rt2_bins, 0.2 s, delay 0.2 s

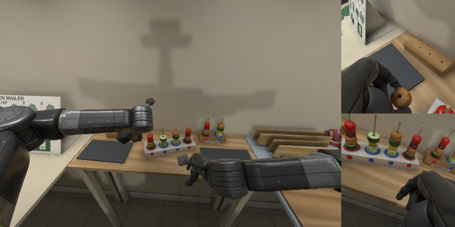R 381 -5 92, 0 34 -94, 100 -1 0, 30, tips 15 16 124, 15 78 126, 6 44 74, -10 40 66, -22 39 59. L 492 247 138, 34 -5 -94, -15 -99 0, 19, tips 15 -21 125, 15 -67 126, 6 -44 65, -10 -43 57, -22 -41 52. Base. Camera 89 15 546, 83 14 -54, 16 -99 0

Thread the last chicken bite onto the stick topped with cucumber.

0 128 128 128 128 128 128 176 128 128 128 128 128 128 128 128 128 128 128 128 128 128 128 143 98 140 128 128 128 243 128 128 128 128 128 128 128 128 128 128 128 128 128 128 128 128 128 128
